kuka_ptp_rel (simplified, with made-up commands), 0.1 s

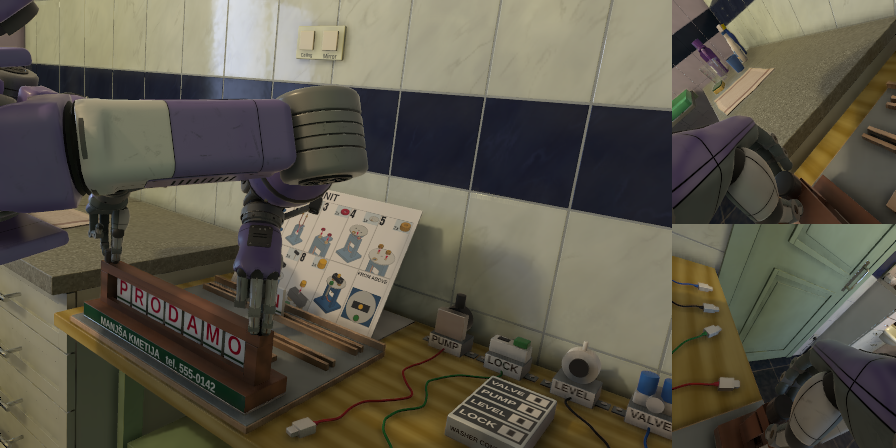R joints 129 35 -113 99 109 -108 -160, 427 -201 141, 0 0 -100, -75 -66 0, 35, tips 15 22 124, 23 72 125, 6 72 125, -10 40 66. L joints 129 42 -112 127 72 -107 154, 426 203 140, 1 -1 -100, -34 -94 0, 34, tips 16 -22 124, 23 -72 125, 7 -72 125, -10 -40 66. Torso joints 415. Base. Camera -95 -699 446, 79 58 -21, 61 -79 11

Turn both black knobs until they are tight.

R: PTP_REL {A1 -0.05, A2 -0.03, A3 -0.15, A4 0.75, A5 -1.12, A6 0.17, A7 -1.07}
L: PTP_REL {A1 0.59, A2 -0.86, A3 -1.09, A4 -0.77, A5 1.12, A6 0.46, A7 1.91}
L: GRIP(34.2)
SET_torso({t1 1.2})
